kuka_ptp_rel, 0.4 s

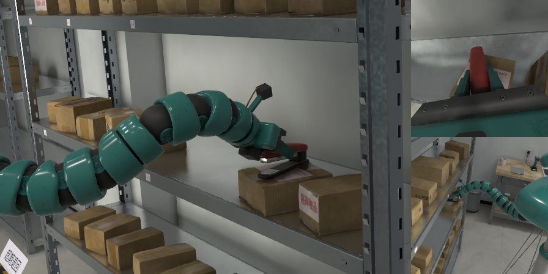R joints -54 18 26 15 63 -24 -31, 750 258 109, 40 74 -55, 88 -47 0, 35. Torso joints 584. Camera 935 -1113 469, -24 95 -22, 97 22 -8

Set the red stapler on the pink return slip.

PTP_REL {A1 -0.05, A2 0.05, A3 -0.03, A4 -0.05, A5 -0.14, A6 -0.05, A7 -0.03}
GRIP(65.4)
